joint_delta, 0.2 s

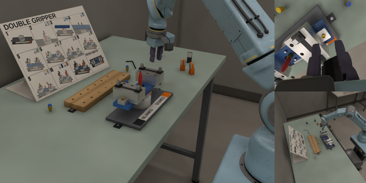R joints 17 43 -27 92 14 54 -47, 538 -323 146, 10 -4 -99, -40 -92 0, 24. Torso joints 576. Base. Camera 94 651 549, 41 -79 -45, -88 -47 2

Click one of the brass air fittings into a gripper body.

R571561528399444581393500
